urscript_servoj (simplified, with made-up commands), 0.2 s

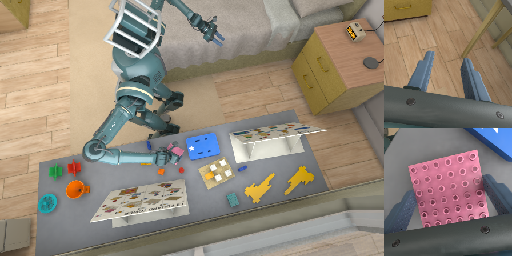R joints 55 116 -87 126 -68 48 -72, 237 -405 46, 15 38 -91, 92 -38 -1, 95. L joints 71 92 -78 133 -134 40 51, 462 320 178, 80 -17 -57, -20 -98 1, 39. Torso joints 294. Base. Camera 403 -700 1256, -6 36 -93, 99 11 -2
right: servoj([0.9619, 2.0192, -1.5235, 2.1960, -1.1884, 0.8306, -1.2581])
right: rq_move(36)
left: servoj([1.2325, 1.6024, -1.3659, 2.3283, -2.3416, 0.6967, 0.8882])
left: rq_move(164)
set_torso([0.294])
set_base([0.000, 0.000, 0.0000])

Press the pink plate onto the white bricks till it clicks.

right: servoj([0.9606, 1.9275, -1.4301, 2.0884, -1.1794, 0.8727, -1.1282])
right: rq_move(66)
set_base([0.000, 0.000, -0.0001])
